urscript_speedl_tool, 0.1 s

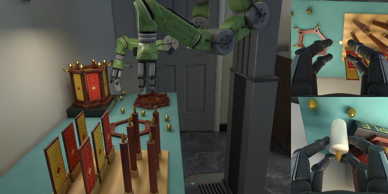R -226 340 1396, -32 95 -5, 16 1 -99, 32, tips 18 -25 146, 18 22 146, -18 4 146, -18 -6 145. L -5 205 758, -6 100 1, -11 1 -99, 30, tips 18 24 146, 18 -23 147, -18 -23 147, -18 23 147. Base. Camera 455, -2 31 95, 100 6 0

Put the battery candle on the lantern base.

speedl(in_tool([0.098, 0.114, -0.034, -0.38, 0.04, -1.20]), a=5) # right
rq_move(220) # right
set_thumb([0.000, 0.000, 0.000]) # right
set_index([0.000, 0.000, 0.000]) # right
set_middle([0.000, 0.000, 0.000]) # right
set_ring([0.000, 0.000, 0.000]) # right
speedl(in_tool([0.000, 0.000, 0.000, 0.00, 0.00, 0.00]), a=5) # left
rq_move(193) # left
set_thumb([0.000, 0.000, 0.000]) # left
set_index([0.000, 0.000, 0.000]) # left
set_middle([0.000, 0.000, 0.000]) # left
set_ring([0.000, 0.000, 0.000]) # left
set_base([0.000, 0.000, 0.00])
